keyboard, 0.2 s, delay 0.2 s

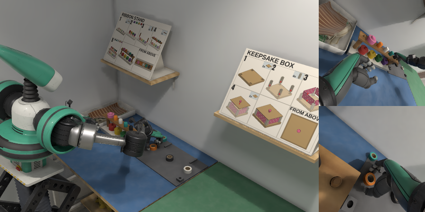R -24 1140 1652, -1 100 1, 71 0 70, 56, tips 15 11 125, 24 82 125, 7 82 125, -10 41 66, -22 40 60. L -364 1075 1731, 71 24 -66, -61 -26 -75, 22, tips 15 -28 124, 21 -66 126, 4 -66 125, -13 -66 122, -27 -68 109. Base. Camera 1165, 0 47 88, 100 -1 0

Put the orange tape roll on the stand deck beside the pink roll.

R> x11
